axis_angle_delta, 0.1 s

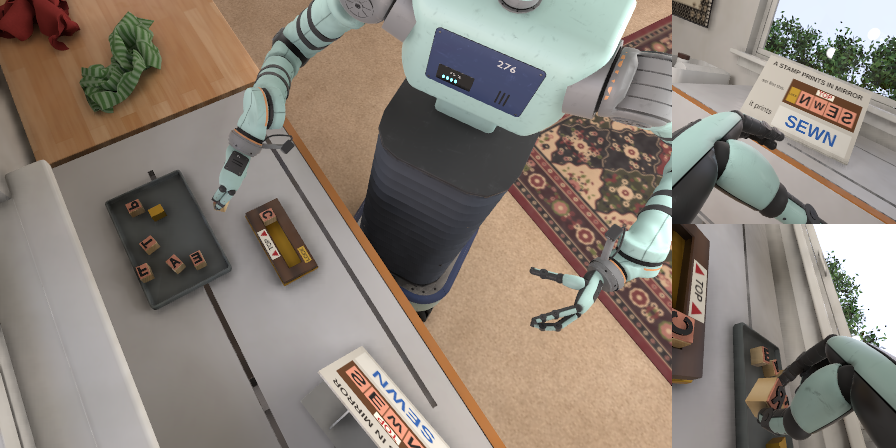R 449 -343 859, 34 -33 -88, 92 28 25, 14, tips 13 20 104, 13 58 105, 5 36 59. L 328 273 882, 33 -87 -36, -94 -33 -9, 81, tips 13 10 103, 18 -89 104, 3 -89 105. Base. Camera 731 44 1673, -39 -18 -90, -50 87 4

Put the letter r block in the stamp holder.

right position: -1.3 1.0 0.2; rotation: 0.05 -0.05 -1.00 9.0; gripper: 1.1; thumb: 0.1 0.3 0.0; index: -0.1 -0.3 -0.1; middle: 0.0 0.0 0.0
left rotation: -0.95 -0.30 -0.01 0.1
base: 0.0 0.0 0.0
